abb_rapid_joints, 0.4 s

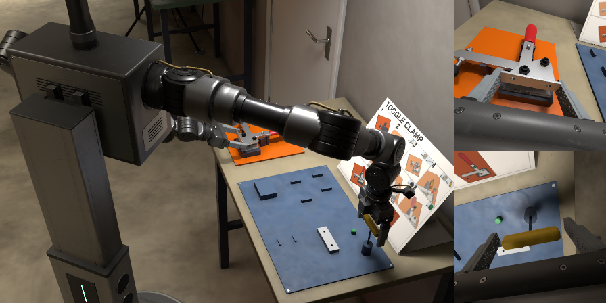R joints 81 97 -117 79 -55 7 -55, 220 -745 972, 0 0 -100, -77 -64 0, 104. L joints 28 -5 -69 68 5 -21 -153, 528 -210 923, 59 -70 -41, -77 -64 0, 85. Torso joints 911. Camera -900 -823 2086, 71 33 -62, 41 -91 -2
T_ROB_R: MoveAbsJ [81.1,96.8,-116.7,79.4,-54.9,7.3,-55.0], vmax, fine, tool0;
T_ROB_R: g_MoveTo 104.4;
T_ROB_L: MoveAbsJ [27.9,-4.5,-69.1,67.5,4.5,-20.8,-152.8], vmax, fine, tool0;
T_ROB_L: g_MoveTo 84.8;
Set_torso [911.5];

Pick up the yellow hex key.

T_ROB_R: MoveAbsJ [81.1,96.9,-116.5,79.6,-55.1,7.2,-55.1], vmax, fine, tool0;
T_ROB_R: g_MoveTo 64.4;
T_ROB_L: MoveAbsJ [27.9,-4.5,-69.0,67.6,4.5,-20.9,-152.8], vmax, fine, tool0;
T_ROB_L: g_MoveTo 80.0;
